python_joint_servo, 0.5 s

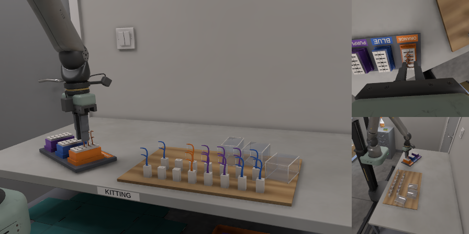R joints 15 16 18 128 -9 38 34, 417 4 88, -2 -2 -100, -41 -91 2, 19. Torso joints 521. Base. Camera -343 -639 359, 88 41 -23, 41 -91 -5
arm.servo_j([0.268, 0.279, 0.320, 2.238, -0.165, 0.664, 0.594])
arm.gripper.move(0.019)
torso.move(0.521)
base.move(0.000, 0.000, 0.000)

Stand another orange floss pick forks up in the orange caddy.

arm.gripper.move(0.033)
